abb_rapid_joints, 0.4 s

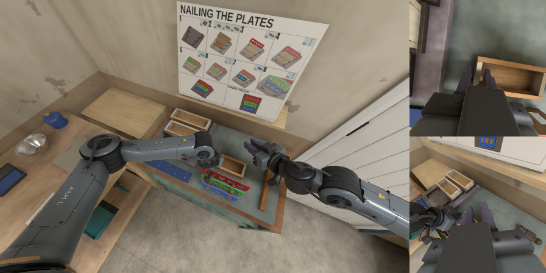R joints 79 65 -93 130 -21 -33 95, 523 -132 237, 72 48 -50, 55 -83 0, 22. L joints 74 17 -94 93 -67 -36 142, 520 -1 51, 40 -12 -91, -28 -96 0, 30. Torso joints 389. Base. Head 8 58. Camera 228 10 728, 53 7 -85, 14 -99 0
T_ROB_R: MoveAbsJ [79.2,65.1,-93.1,130.2,-21.2,-32.5,95.0], vmax, fine, tool0;
T_ROB_R: g_MoveTo 21.5;
T_ROB_L: MoveAbsJ [74.2,16.9,-93.9,92.8,-66.6,-36.3,142.0], vmax, fine, tool0;
T_ROB_L: g_MoveTo 29.6;
Set_torso [389.0];
Set_base [0.0,0.0,0.0];
Set_head [8.0,57.9];

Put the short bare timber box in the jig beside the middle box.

T_ROB_L: g_MoveTo 0.0;
